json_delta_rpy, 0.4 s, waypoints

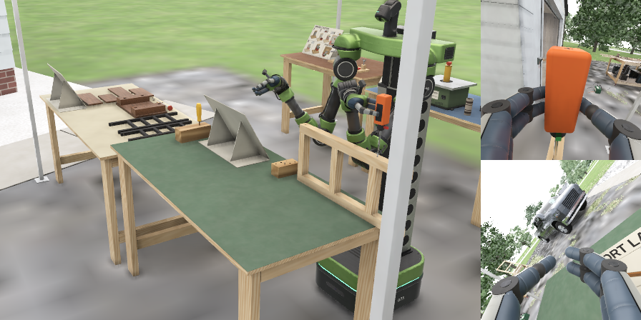R 534 -337 1168, 97 22 -6, 11 -70 -71, 12, tips 0 -15 146, 12 14 147, -12 14 147. L 514 421 1244, -9 99 -13, 100 9 2, 35, tips 0 28 145, 12 -24 146, -12 -25 145. Base. Camera 1955 1692 1815, -51 -77 -38, -84 55 0

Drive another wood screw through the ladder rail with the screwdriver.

{"right": {"position": {"x": 0.1, "y": -0.7, "z": -0.4}, "thumb": {"thumb_x": 0.0, "thumb_y": -0.1, "thumb_z": 0.0}, "index": {"index_x": 0.0, "index_y": 0.5, "index_z": 0.1}, "middle": {"middle_x": 0.0, "middle_y": 0.4, "middle_z": 0.4}}, "left": {"position": {"x": -0.3, "y": -1.0, "z": -11.7}, "rotation": {"roll": -0.2, "pitch": 0.2, "yaw": 0.0}, "grip": 0.16, "thumb": {"thumb_x": 0.0, "thumb_y": -36.8, "thumb_z": -16.9}, "index": {"index_x": 0.0, "index_y": 28.2, "index_z": -11.1}, "middle": {"middle_x": 0.0, "middle_y": 28.2, "middle_z": -11.1}}, "base": {"forward": 0.0, "left": 0.3, "turn_left": 0.0}}
